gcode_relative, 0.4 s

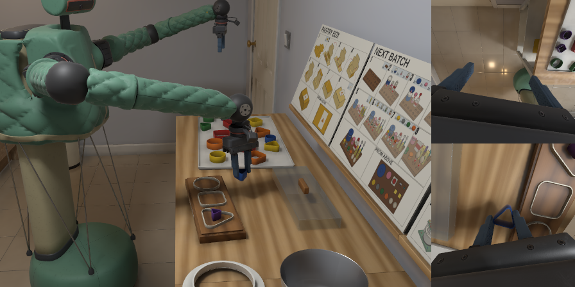R 838 -460 103, 8 -8 -99, -73 -69 0, 38. L 630 608 315, 0 0 -100, 0 -100 0, 110. Base. Camera 930 -1704 704, -13 92 -38, 99 14 0

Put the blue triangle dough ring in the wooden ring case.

T1 G91 G1 X-29.5 Y-90.5 Z0.7 A0.0 B-0.3 C-12.4 S28.2
